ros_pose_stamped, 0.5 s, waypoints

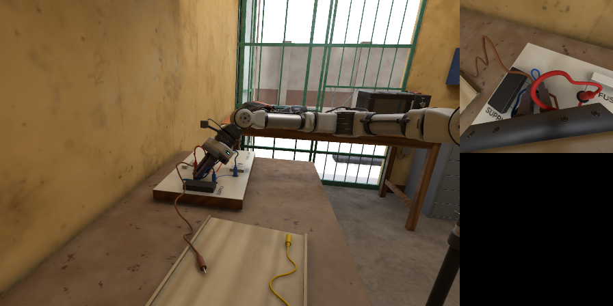R 900 -21 57, 47 48 -74, 71 -70 0, 11. Base. Camera 610 628 360, 27 -91 -31, -96 -29 3
pose: {position: {x: 0.9002, y: -0.0215, z: 0.0569}, orientation: {x: -0.859, y: -0.362, z: -0.334, w: 0.138}}
gripper: {position: 0.0109}
base: {forward: 0.0000, left: 0.0000, turn_left: 0.000}

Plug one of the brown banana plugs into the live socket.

pose: {position: {x: 0.9006, y: -0.0222, z: 0.0546}, orientation: {x: -0.862, y: -0.359, z: -0.330, w: 0.140}}
gripper: {position: 0.0259}
base: {forward: -0.0004, left: -0.0001, turn_left: 0.000}
